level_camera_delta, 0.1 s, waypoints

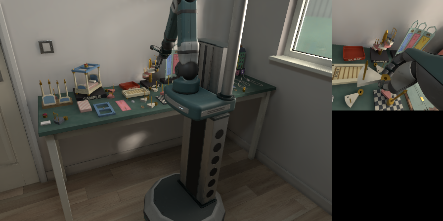R -53 440 1526, -36 93 5, 13 0 99, 17, tips 15 29 124, 21 59 125, 4 61 125. Base. Camera 1479, 1 45 89, 100 -3 0

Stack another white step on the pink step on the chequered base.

R519493500499504499486t503523492i499485494m500493497 B500500500
